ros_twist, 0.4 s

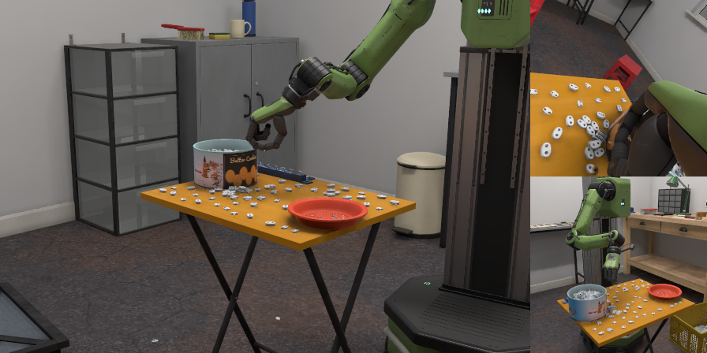R 451 -444 103, 4 -8 -100, 52 -85 9, 0, tips 18 39 106, 20 51 108, 7 44 67, -10 42 60. Base. Camera 1836 419 444, -83 -51 -24, -53 85 1

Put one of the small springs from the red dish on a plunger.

twist: {linear: {x: 0.003, y: -0.003, z: -0.030}, angular: {x: -0.18, y: -0.05, z: 0.54}}
gripper: {position: 0.000}
thumb: {thumb_x: 0.000, thumb_y: 0.000, thumb_z: 0.000}
index: {index_x: 0.000, index_y: 0.000, index_z: 0.000}
middle: {middle_x: 0.000, middle_y: 0.000, middle_z: 0.000}
ring: {ring_x: 0.000, ring_y: 0.000, ring_z: 0.000}
cmd_vel: {linear: {x: 0.000, y: 0.000}, angular: {z: 0.000}}
